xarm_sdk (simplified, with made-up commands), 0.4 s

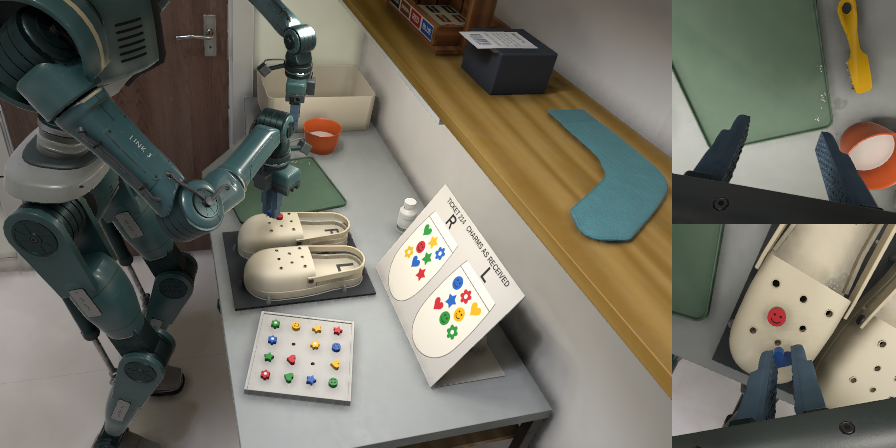R 366 23 117, 0 0 -100, 85 -53 0, 14. L 389 337 180, 0 1 -100, 0 100 1, 60. Base. Camera 453 -982 868, 5 79 -61, 99 2 10
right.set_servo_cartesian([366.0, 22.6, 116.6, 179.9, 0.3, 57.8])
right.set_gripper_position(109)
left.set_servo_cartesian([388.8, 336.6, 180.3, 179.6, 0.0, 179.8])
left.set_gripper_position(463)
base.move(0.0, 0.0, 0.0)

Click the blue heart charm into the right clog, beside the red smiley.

right.set_servo_cartesian([365.0, 25.3, 116.5, 179.9, 0.2, 58.0])
right.set_gripper_position(0)
left.set_servo_cartesian([388.8, 336.5, 180.5, 179.6, 0.0, 179.8])
base.move(0.2, 0.2, 0.0)
